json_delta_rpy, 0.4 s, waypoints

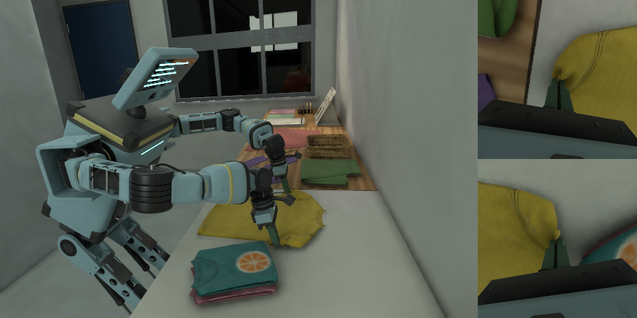R 629 -165 21, 24 0 -97, -1 -100 0, 3. L 641 206 21, 24 0 -97, -1 -100 0, 3. Base. Camera 724 -956 556, -22 92 -31, 97 21 -7

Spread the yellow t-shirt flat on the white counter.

{"right": {"position": {"x": -0.7, "y": -3.9, "z": 23.2}, "rotation": {"roll": -0.1, "pitch": -4.1, "yaw": 0.0}}, "left": {"position": {"x": -0.3, "y": 4.5, "z": 23.8}, "rotation": {"roll": 0.2, "pitch": -4.4, "yaw": 0.0}}, "base": {"forward": -0.1, "left": -0.1, "turn_left": 0.0}}
